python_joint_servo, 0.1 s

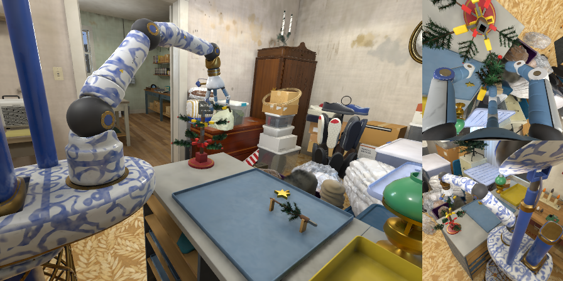R joints -38 39 -31 64 16 71 10, 623 192 319, 19 -2 -98, 98 1 19, 55, tips 0 -35 147, 29 18 147, -33 19 147. Torso joints 578. Base. Camera 1 -619 456, 56 77 -29, 81 -58 5
arm.servo_j([-0.658, 0.679, -0.539, 1.124, 0.278, 1.236, 0.176])
arm.gripper.move(0.055)
arm.move_thumb(0.000, -0.035, 0.147)
arm.move_index(0.029, 0.018, 0.147)
arm.move_middle(-0.033, 0.019, 0.147)
torso.move(0.578)
base.move(0.000, 0.000, 0.000)

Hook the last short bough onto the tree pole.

arm.servo_j([-0.665, 0.813, -0.558, 0.879, 0.382, 1.308, 0.574])
arm.gripper.move(0.041)
arm.move_thumb(0.000, -0.027, 0.145)
arm.move_index(0.022, 0.014, 0.145)
arm.move_middle(-0.024, 0.013, 0.144)
